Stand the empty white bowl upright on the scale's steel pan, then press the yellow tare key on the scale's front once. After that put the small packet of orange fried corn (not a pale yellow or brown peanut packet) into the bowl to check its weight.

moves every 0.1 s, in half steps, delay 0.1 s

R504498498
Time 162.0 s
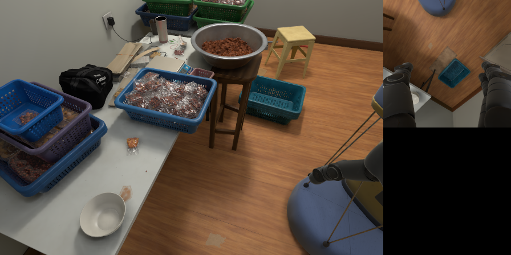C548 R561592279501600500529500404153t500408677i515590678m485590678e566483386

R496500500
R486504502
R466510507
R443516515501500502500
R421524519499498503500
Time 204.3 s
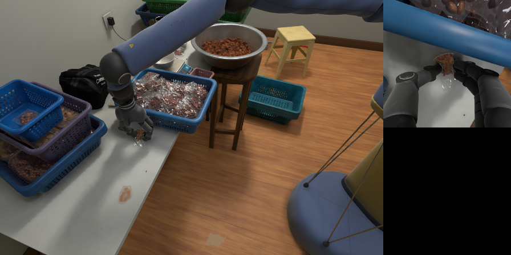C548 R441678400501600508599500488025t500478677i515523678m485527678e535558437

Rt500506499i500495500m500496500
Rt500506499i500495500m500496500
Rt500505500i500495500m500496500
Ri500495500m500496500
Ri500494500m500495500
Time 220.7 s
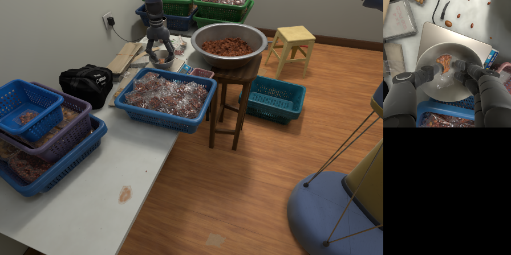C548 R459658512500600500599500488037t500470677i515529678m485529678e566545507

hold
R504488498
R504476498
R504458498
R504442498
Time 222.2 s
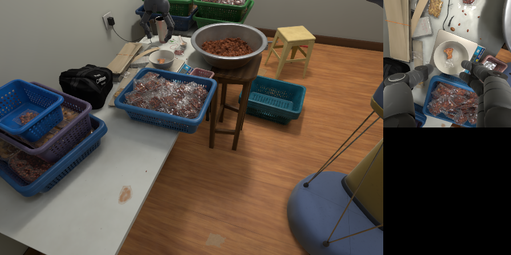C548 R459627512491600499599509490062t500457677i515542678m485541678e576532514

hold
R504496498
hold
hold
hold
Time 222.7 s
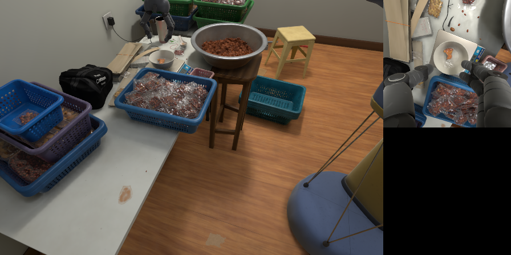C548 R459627512491600499599509490062t500457677i515542678m485541678e576532514

hold
hold
hold
hold
hold
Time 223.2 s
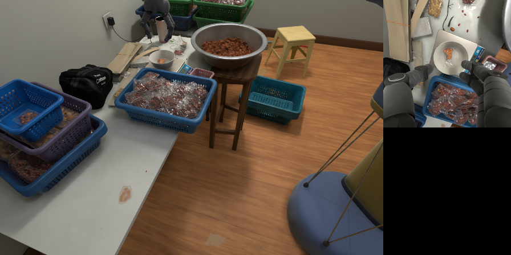C548 R459627512491600499599509490062t500457677i515542678m485541678e576532514

done
